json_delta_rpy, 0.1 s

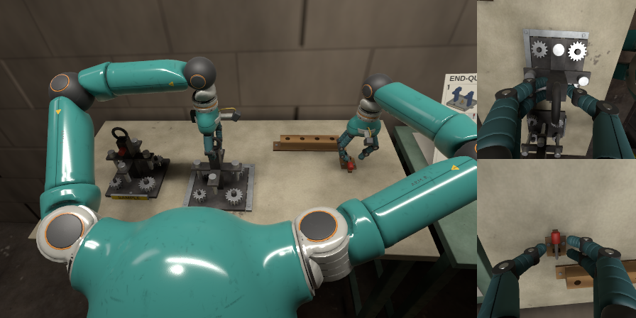R 487 -398 919, 1 5 -100, 2 100 5, 31, tips 0 -24 146, 12 24 147, -12 24 147. L 403 13 1018, 2 0 -100, -100 2 -2, 24, tips 0 21 145, 12 -20 146, -12 -20 146. Base. Camera -199 -137 1571, 71 10 -70, 7 -100 -7

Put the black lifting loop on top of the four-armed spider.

{"right": {"position": {"x": -0.5, "y": 0.9, "z": -7.7}, "grip": 0.25}, "left": {"grip": 0.07}}
